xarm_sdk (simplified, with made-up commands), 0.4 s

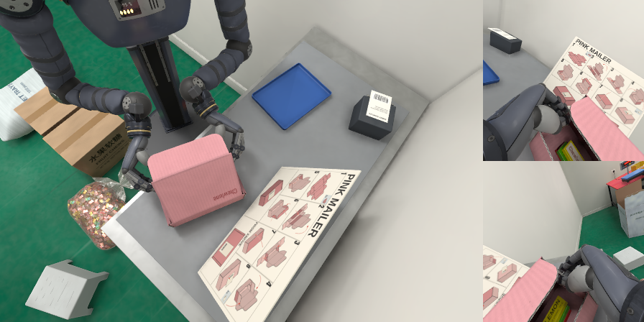R 491 -146 982, 87 29 -41, 32 -95 1, 0, tips 15 40 125, 21 55 127, 4 54 125, -13 55 120, -28 49 109. L 502 70 979, 83 -37 -41, -41 -91 0, 0, tips 15 -38 124, 20 -53 126, 4 -53 125, -12 -59 120, -28 -49 109. Camera 716 -47 1617, -28 21 -94, 44 90 7
right.set_servo_cartesian([491.3, -146.0, 982.0, 179.3, -65.9, 19.3])
right.set_gripper_position(0)
right.move_thumb(14.6, 40.0, 124.7)
right.move_index(20.8, 54.5, 126.5)
right.move_middle(4.4, 54.0, 125.1)
right.move_ring(-12.6, 54.9, 120.3)
right.move_little(-27.8, 48.7, 109.5)
left.set_servo_cartesian([502.5, 69.7, 979.0, -179.6, -65.7, -24.5])
left.set_gripper_position(0)
left.move_thumb(15.1, -38.2, 123.8)
left.move_index(20.4, -53.3, 126.4)
left.move_middle(4.4, -52.6, 124.8)
left.move_ring(-12.1, -59.0, 120.5)
left.move_little(-27.7, -49.3, 109.4)

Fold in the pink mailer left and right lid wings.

right.set_servo_cartesian([493.9, -143.0, 977.7, 180.0, -65.0, 19.4])
right.set_gripper_position(25)
right.move_thumb(14.7, 37.5, 124.8)
right.move_index(20.8, 57.5, 126.6)
right.move_middle(4.4, 56.7, 125.1)
right.move_ring(-12.6, 57.4, 120.4)
right.move_little(-27.9, 51.2, 109.5)
left.set_servo_cartesian([504.5, 66.9, 975.1, -180.2, -64.9, -24.6])
left.move_thumb(15.9, -52.2, 118.6)
left.move_index(20.4, -39.3, 120.4)
left.move_middle(4.4, -52.6, 123.8)
left.move_ring(-12.1, -58.8, 120.4)
left.move_little(-27.7, -50.0, 109.4)
